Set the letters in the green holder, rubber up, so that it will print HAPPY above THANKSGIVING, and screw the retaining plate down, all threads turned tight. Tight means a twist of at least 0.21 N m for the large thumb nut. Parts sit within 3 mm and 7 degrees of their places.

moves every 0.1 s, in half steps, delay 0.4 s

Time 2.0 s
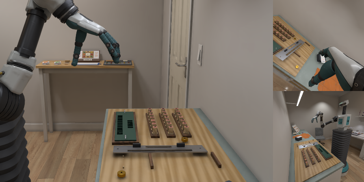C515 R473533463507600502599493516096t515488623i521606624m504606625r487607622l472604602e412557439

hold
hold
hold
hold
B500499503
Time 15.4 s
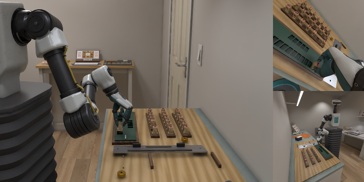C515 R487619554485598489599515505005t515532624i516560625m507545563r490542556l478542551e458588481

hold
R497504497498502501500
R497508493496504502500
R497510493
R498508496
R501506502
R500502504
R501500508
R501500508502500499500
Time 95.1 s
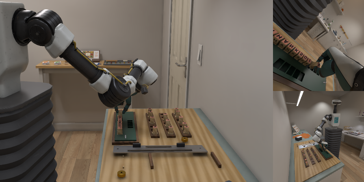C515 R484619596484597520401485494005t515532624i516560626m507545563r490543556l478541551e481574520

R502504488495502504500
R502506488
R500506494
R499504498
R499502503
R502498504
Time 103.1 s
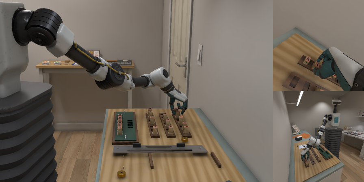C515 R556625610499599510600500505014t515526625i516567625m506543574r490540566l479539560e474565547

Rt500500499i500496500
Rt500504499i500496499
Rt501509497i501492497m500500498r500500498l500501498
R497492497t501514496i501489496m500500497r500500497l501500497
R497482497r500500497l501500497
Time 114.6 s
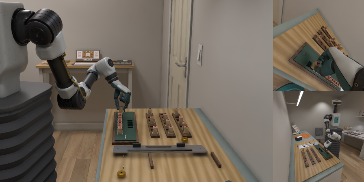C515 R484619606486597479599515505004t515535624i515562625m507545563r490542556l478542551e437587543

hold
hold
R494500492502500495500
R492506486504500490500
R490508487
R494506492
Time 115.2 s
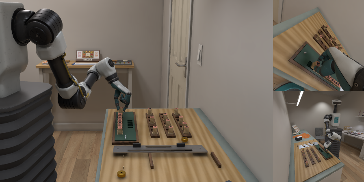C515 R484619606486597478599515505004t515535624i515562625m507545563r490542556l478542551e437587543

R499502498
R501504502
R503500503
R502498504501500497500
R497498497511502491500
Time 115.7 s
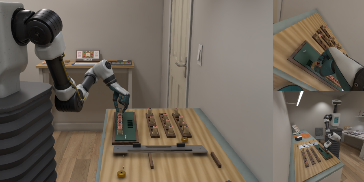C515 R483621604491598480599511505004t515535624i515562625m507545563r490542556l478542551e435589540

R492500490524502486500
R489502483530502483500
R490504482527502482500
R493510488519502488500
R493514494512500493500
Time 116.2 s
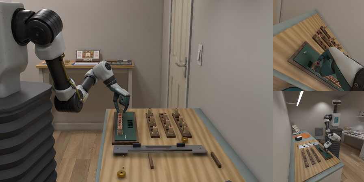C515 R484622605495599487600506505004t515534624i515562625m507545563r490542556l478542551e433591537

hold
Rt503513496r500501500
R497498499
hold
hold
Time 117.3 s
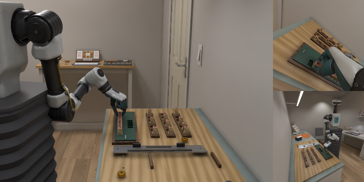C515 R483625603504600502600496504005t516534625i515563625m507545563r490543556l478542551e429595527

R511460506t500496500i499500500m500499505r500500503l500499501
R529456512m500499506r500499504l500498505
R558466524498500501500i500499500m500500505r500496505l500499504
R582482535499500503500i501500500m499501504r500498505l501499506
R596492543499500503500m500500502r500500504
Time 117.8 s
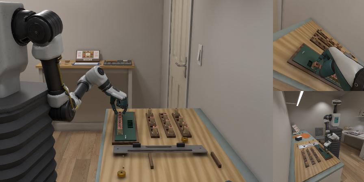C515 R483621603504600502600496504013t515528625i515567625m507545564r490543557l478542551e430594528

R598494542499500503500m500500502r500501503l501499504
R595494541499498503500i499500500m500500502r500500502l500500502
R589494537499498503500m500500502r500500502l500500501
R573496530m500500502
R553496523501500502500
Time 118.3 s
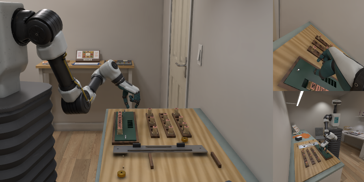C515 R503617612502600500600498504014t515527625i516567625m506544570r490541564l479539558e446588538

R534498514m500500501
R521498509m500499501
R508500503
Rm500500501
hold
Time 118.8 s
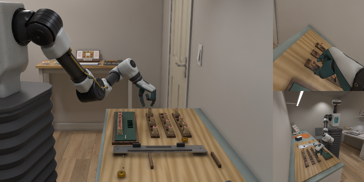C515 R520617619499600500600501505014t515527625i515567625m507544573r490541566l479539559e457579546

hold
hold
R497516499
R497532499
R497538497
R499528498
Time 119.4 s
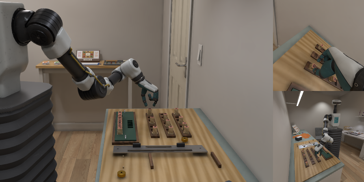C515 R521617619500600500600500505014t515527625i515567625m507544574r490541566l479539559e457578547

R499514498
hold
hold
Rt499506500i500495500
hold
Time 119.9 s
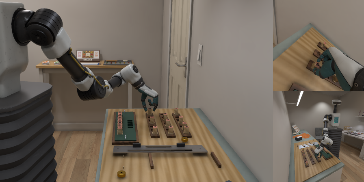C515 R521625619500600500600500505014t515527625i515567625m507544574r490541566l479539559e456578547

Ri501495500
Rt500505500i500495500
Rt500501500i500497500
Rt501505498i501496498r500500499
Rt501510497i501491497m500500497r500500497l500500498
Rt502514495i502488496
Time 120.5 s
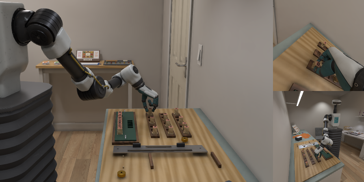C515 R521625619500600500600500505006t515532625i515562626m507544574r490541566l479539559e456578547

R497494499t501513496m500500497r500500497l501500497
R497482499t501513496m500500497r500500497
R495468498i502488496m500500497l501501498
R490444496m500500497r500500497l500500498
R475432493498500501500
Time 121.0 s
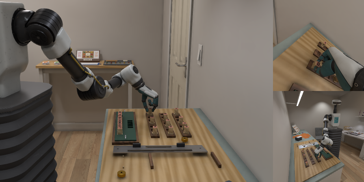C515 R521625619500600500600500505004t515533624i515561625m507544571r490541563l479539557e456578547

R443440489494498502500m500500497r500500497l500500498
R409464484492498506500
R385484479490498506500m500500497r499501498l500501498
R380494476490498506500
R382504477488498507500m500500497r500501499l500501498
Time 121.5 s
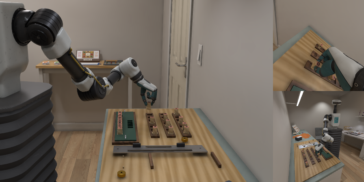C515 R517614618499600499600501505004t515533624i516561625m507544567r491540559l479540554e455579546

R391512478484498509500
R424522484481498512500m500501499r500501499l500501499
R460530488481500512500
R489526494485502511500
R497520497490502506500
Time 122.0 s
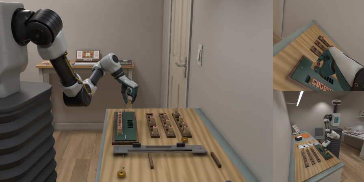C515 R489613613494599489600507507004t515533624i516561625m507544563r490542557l478541551e438586545

hold
R497500497498500501500
hold
R497496499
hold
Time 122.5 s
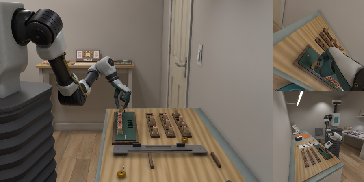C515 R484619611487597479599515505005t515533624i516561625m507545563r490542556l478542551e437585547

hold
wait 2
R494502492500500494500
R492506486500500489500
R493508488501500491500
R498506494
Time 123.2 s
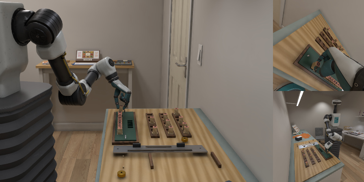C515 R484619612486597478599515505005t515533624i516561625m507545563r490542556l478542551e437585547

R500504500
R501502502
R502500504
R502498504504500498500
R498498496512502493500
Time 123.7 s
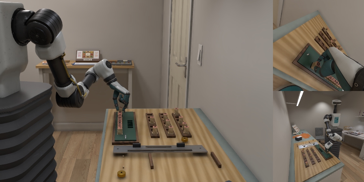C515 R483621610491597479599510505005t515533624i516561625m507545563r490542556l478542551e435586545

R493500488524502484500
R489504483529502481500
R489506483527502482500
R491510489519502488500
R494512492512500493500
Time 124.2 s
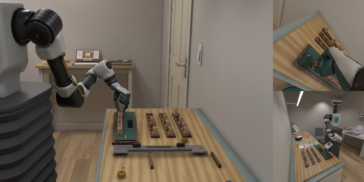C515 R484622611492598481600509505005t514533624i516561625m507545563r490542556l478542551e435587544

R497508497
hold
hold
R497498499
hold
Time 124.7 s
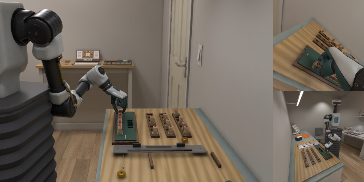C515 R483625608504600500600496504005t515533624i516561625m507545563r490542556l478542551e429593532

hold
hold
R499500498
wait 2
Rt501506498i501494498
R499502498t499500500i500500501
R499500498t500498500i500502500
R497496499t500496500i500504500
R498482501t500496500i500504499
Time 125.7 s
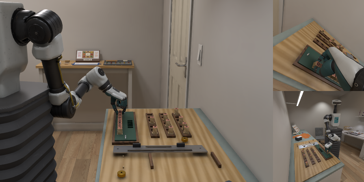C515 R483625608505600501600495504005t515533624i516561625m507545563r490542556l478542551e429593532

R501470497t500496500i500502500
R515458489i499501500m500499505r500498503l500499501
R533456475498500501500i499501500m499499506r500498506l501498505
R561466459m499500506r500499505l500499504
R581484445496500502500i500501500m500501504r500500503l500499503
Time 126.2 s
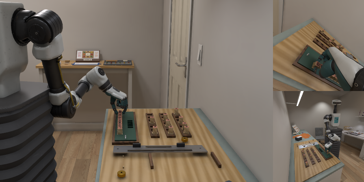C515 R483623608504600501600496504012t515528624i516566625m507545563r490542556l478542551e429593533

R595494437496500500500m500500502r500500502l501498503
R595496437494500500500m500500502r500500502l501499503
R593494437m500500502r500500502
R593494437496500502500m500500502r500500502l500500502
R593496437496500502500m500500502r500500502
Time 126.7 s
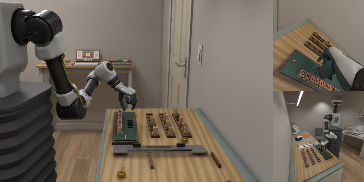C515 R496617600504600499600496504014t514527624i515568625m506545570r490540562l478540556e439593528

R594496439496500502500l500500501
R594496439496500502500m500500502
R595496437496500502500
R595496437496500500500m500499501
R593494437496500500500
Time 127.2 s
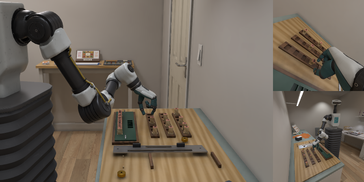C515 R522617583502600495600498504014t514527624i515568625m506544573r490540566l479538559e468586509

R592494440496500502500
R588494442496500502500
R577496451
R559496460497500499500
R538500476
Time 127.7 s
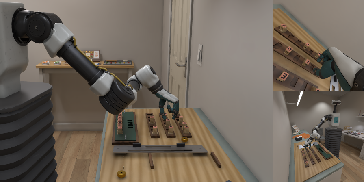C515 R543617569501600492600499505014t514527624i515568625m507543574r490540566l479539559e485572497

R522502484
hold
R501498497
hold
hold
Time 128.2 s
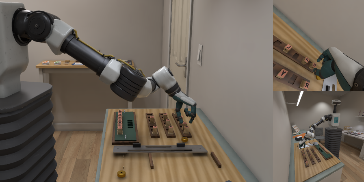C515 R559618558500599490600500505014t514527624i515568625m507543574r490540566l479539559e495558490

hold
hold
hold
R496494502
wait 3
R498514501
R498532501
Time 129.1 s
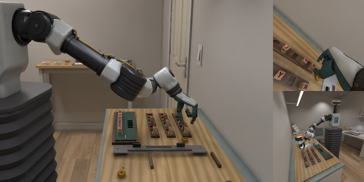C515 R559618558501599490600500505014t514527624i515568625m507543574r490540566l479539559e495558490

R496538502
R496528502
R497514499
hold
hold
R498496501t500505500i500496500
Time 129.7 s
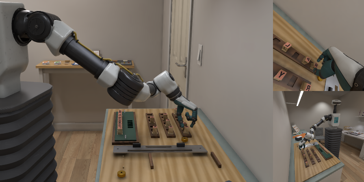C515 R559623558500599490600500505014t514527624i515568625m507543574r490540566l479539559e492563492

hold
Ri500496500
Rt500504500i500496500
Rt500504500i500496500
Rt500499500i500497500
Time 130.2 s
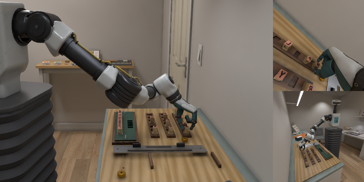C515 R559625558501599490600500505010t515529624i515566625m507543574r490540566l479539559e491565493

Rt501504499i501496499
Rt501509497i501491497m500500497r500500497l501501498
R497494499t502514496i502489496
R497484499m500500497r500500497l501500497
R498472501t501513496i502489496m500500497r500500497l500500497
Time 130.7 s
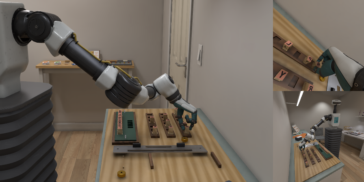C515 R559625558501599490600500505006t515531625i515562626m507543574r490540566l479539559e491565493

R494452502m500500497
R484438502498500501500m500500497r500500497l500500498
R453440511497500499500m500500497r500500497l501501498
R421458518495502498500
R398478525495502498500m500500497r500501498l500501498
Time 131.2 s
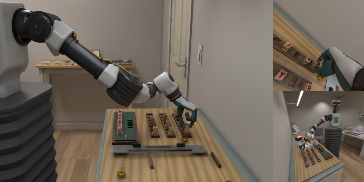C515 R559621558501599490600500505004t515533624i516561625m507543569r490540561l479539555e493561491

R389490529495502498500
R389496529494502496500
R389498529494502496500m500501498r499501499l500501499
R390500528494502496500
R390500528
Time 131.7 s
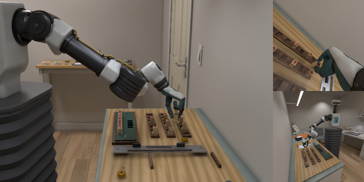C515 R541612563503599487600498504004t515533624i516561625m507544565r490541558l479541552e492563490

R390500528495500498500t502512496r500501499
R390500526494500496500
R392506526491502493500
R402516524487502490500
R433524515485500489500
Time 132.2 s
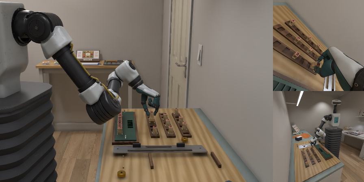C515 R515612569505598483600495503004t515533624i516561625m507545563r490542557l478542551e468586501

R467528505485498489500
R491526499488496492500
R498518496493498494500
R499508498497498497500
hold
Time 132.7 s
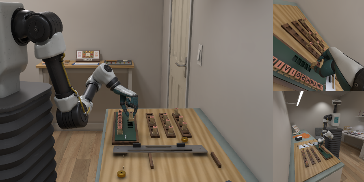C515 R496615574512596474599489503004t515533624i516561625m507545563r490542556l478542551e443596513

hold
hold
hold
R495504493500500496500
R493508488501500493500
R494510490500500494500
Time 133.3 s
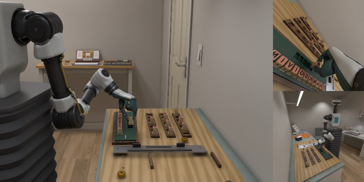C515 R496619573515594470599486505004t515533624i516561625m507545563r490542556l478542551e439596513

R496506495
R496504500
R494502502
R493500505
R495500504503500501500
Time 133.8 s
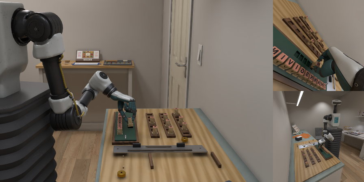C515 R495621572519593470598482505004t515533624i516561625m507545563r490542556l478542551e438597511

R499500498512498508500
R505500491522498517500
R508502488526498522500
R510504487524498520500
R505508491517498515500
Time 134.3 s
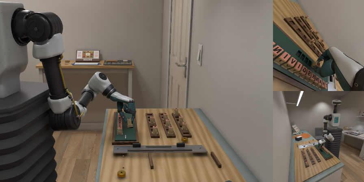C515 R495622572517595472599484505004t515534624i516561625m507545563r490542556l478542551e437597510

R502510495510500509500
hold
hold
R498498501
hold
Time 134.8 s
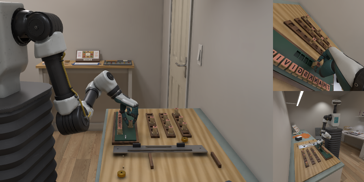C515 R496624570504599489600497505004t515534624i516561625m507545563r490542556l478542551e447595499

hold
hold
hold
R500500500
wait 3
Rt501506499i501494499
R498502501t499500500i500500501
R498500501t500498500i500502500
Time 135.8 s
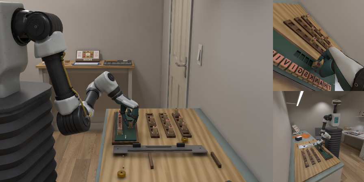C515 R497625570503599489600497505004t515533624i516561625m507545563r490542556l478542551e447595499

R498496501t500496500i500504500
R498484501i500503499
R502472504t500497500m500500501r500500501
R512460514504500500500t500498500m500499505r500498503l500498504
R529458527507500501500i499501500m500498507r500498506l500499503
R554466547512500502500t500499500i499502501m499499507r500499504l500499506
R573482561515500500500t500499500m499500505l501499504
